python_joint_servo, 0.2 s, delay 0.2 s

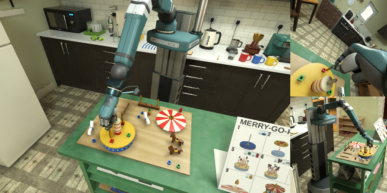R joints -11 65 78 -5 0, 741 152 1047, 8 2 -100, 98 20 8, 0, tips 15 39 124, 16 55 126, 7 45 63. Torso joints 913. Base. Camera 1016 508 1543, -67 -44 -60, -58 81 5
arm.servo_j([-0.199, 1.133, 1.361, -0.082, 0.001])
arm.gripper.move(0.000)
arm.move_thumb(0.015, 0.039, 0.124)
arm.move_index(0.016, 0.055, 0.126)
arm.move_middle(0.007, 0.045, 0.063)
torso.move(0.913)
base.move(0.000, 0.000, 0.000)

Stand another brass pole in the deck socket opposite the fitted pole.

arm.servo_j([-0.208, 1.150, 1.347, -0.084, 0.002])
arm.move_thumb(0.016, 0.048, 0.121)
arm.move_index(0.017, 0.045, 0.122)
